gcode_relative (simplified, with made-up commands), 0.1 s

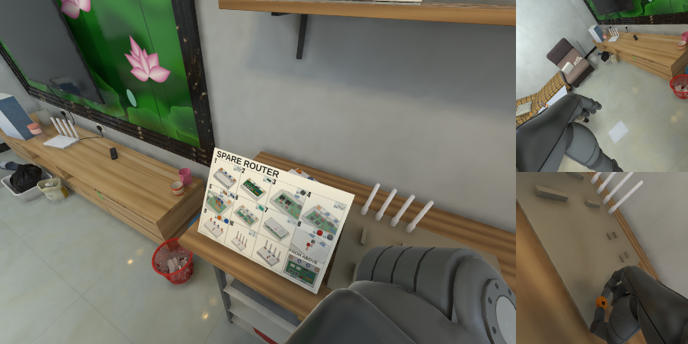R -271 -544 23, -13 -12 -98, 70 -71 0, 8, tips 18 30 106, 18 63 108, 6 44 64, -10 41 57, -21 40 52. L 295 419 425, 0 0 -100, -98 -17 0, 96, tips 15 12 123, 21 -106 124, 4 -106 125, -13 -107 122, -28 -104 102. Base. Head -39 40. Camera 62 -53 638, 58 -49 -66, -63 -77 1

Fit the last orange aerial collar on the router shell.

T1 G91 G1 X21.1 Y-1.4 Z7.4 A-0.1 B0.0 C1.6 S5.7
T1 M100 (middle) 0.0 -0.4 1.0
T1 M100 (ring) -0.9 0.9 0.8
T2 G91 G1 X0.0 Y0.4 Z-0.2
